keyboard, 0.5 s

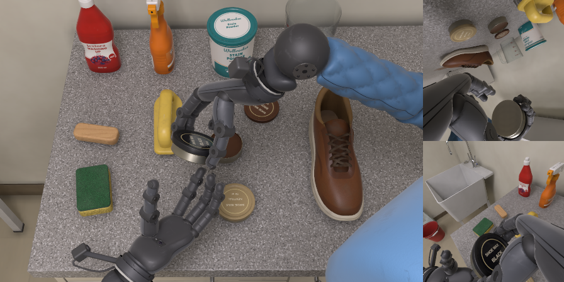R -36 669 423, -37 72 -59, -55 35 76, 68, tips 16 8 124, 28 94 124, 6 91 124, -14 42 56. L -65 708 380, 30 -77 57, -67 -59 -45, 95, tips 17 9 123, 29 -102 125, 6 -103 125, -18 -102 121. Camera 932, -2 84 54, 100 2 0

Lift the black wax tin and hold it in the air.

R> a13 r1 s10 x15 L> d9 r24 w17
